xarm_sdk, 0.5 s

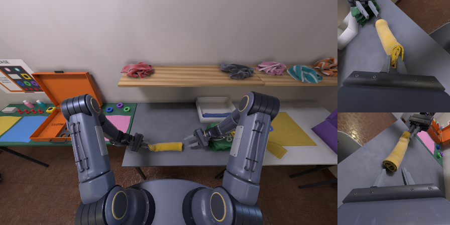R 414 -130 69, -4 81 -59, 69 45 57, 44. L 403 133 42, 4 -81 -58, -76 36 -55, 16. Base. Head 0 48. Camera 52 0 774, 67 0 -74, 0 -100 0
right.set_servo_cartesian([414.3, -130.4, 68.6, 136.1, -34.8, 152.2])
right.set_gripper_position(341)
left.set_servo_cartesian([402.8, 133.5, 41.9, -137.0, -36.9, -144.6])
left.set_gripper_position(127)
base.move(0.0, 0.0, 0.0)
head.move(0.1, 47.9)

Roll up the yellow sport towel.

right.set_servo_cartesian([416.3, -136.3, 71.2, 128.3, -0.6, 183.2])
right.set_gripper_position(364)
left.set_servo_cartesian([402.8, 133.6, 41.9, -137.0, -37.0, -144.5])
left.set_gripper_position(117)
base.move(0.0, 0.2, 0.0)
head.move(0.3, 47.9)
